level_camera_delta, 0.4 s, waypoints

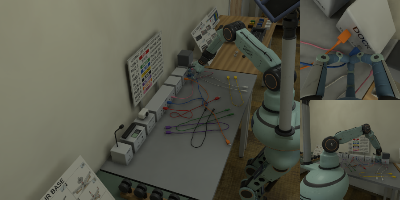R 205 1133 1984, -44 85 29, 15 -24 96, 0, tips 0 -8 133, 6 3 130, -6 6 134. Base. Camera 1977, -5 55 83, 100 9 0

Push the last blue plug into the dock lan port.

R495500502500500500499t500511492i491495493m514489487 B500500500
